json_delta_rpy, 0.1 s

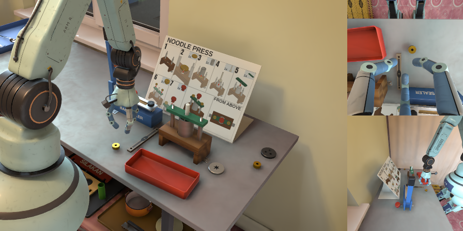R 310 17 836, -13 -5 -99, 48 87 -11, 39, tips 0 -28 147, 24 13 146, -23 13 147. Base. Camera -400 -683 1586, 67 47 -58, 60 -80 5

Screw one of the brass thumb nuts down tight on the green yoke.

{"arm": {"position": {"x": -8.6, "y": 5.0, "z": -11.8}, "rotation": {"roll": -0.2, "pitch": 0.5, "yaw": 2.1}, "grip": 0.28}}
